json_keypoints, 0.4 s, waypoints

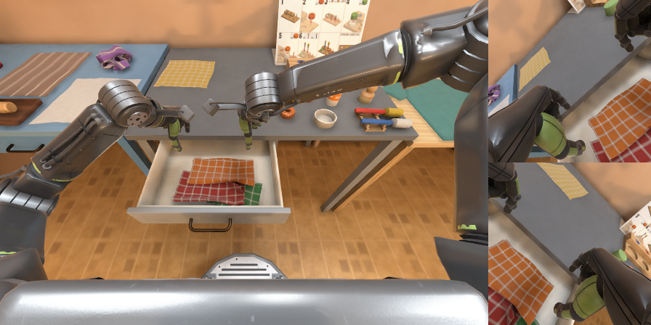R 476 -7 909, -7 0 -100, 98 16 -6, 41, tips 15 8 124, 15 85 125, 6 43 74, -10 41 66, -21 39 59. L 471 184 909, 0 0 -100, -99 14 0, 41, tips 15 -8 124, 15 -85 125, 6 -43 74, -10 -41 66, -21 -39 59. Base. Head 0 54. Camera 93 -1 1308, 58 0 -81, 0 -100 0
{"right": {"points": [483.5, -6.5, 1028.8, 445.5, -11.9, 911.1, 505.8, -2.0, 907.1], "thumb": [15.1, 8.1, 124.3], "index": [14.8, 85.3, 125.1], "middle": [6.4, 43.3, 74.0], "ring": [-10.2, 40.7, 66.1], "little": [-21.2, 39.4, 59.3]}, "left": {"points": [471.6, 183.8, 1028.9, 441.1, 188.3, 909.0, 501.4, 179.6, 908.8], "thumb": [15.0, -8.1, 124.2], "index": [14.7, -84.8, 125.0], "middle": [6.3, -43.4, 74.5], "ring": [-9.7, -40.6, 66.5], "little": [-20.9, -39.4, 59.4]}, "base": [0.0, 0.0, 0.000], "head": [-0.002, 0.951]}

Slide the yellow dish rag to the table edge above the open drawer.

{"right": {"points": [485.1, -5.2, 1028.0, 447.0, -10.7, 910.3, 507.1, -0.8, 906.2], "thumb": [15.3, 8.1, 124.3], "index": [14.8, 85.5, 125.1], "middle": [6.4, 43.4, 73.2], "ring": [-10.2, 40.7, 66.2], "little": [-21.4, 39.8, 58.5]}, "left": {"points": [473.2, 185.3, 1027.8, 442.4, 189.6, 908.0, 502.8, 180.9, 907.7], "thumb": [15.2, -8.5, 124.3], "index": [14.8, -84.5, 125.0], "middle": [6.3, -43.4, 73.7], "ring": [-9.8, -40.7, 66.0], "little": [-20.6, -39.4, 59.5]}, "base": [39.9, 60.3, 0.023], "head": [0.001, 0.950]}
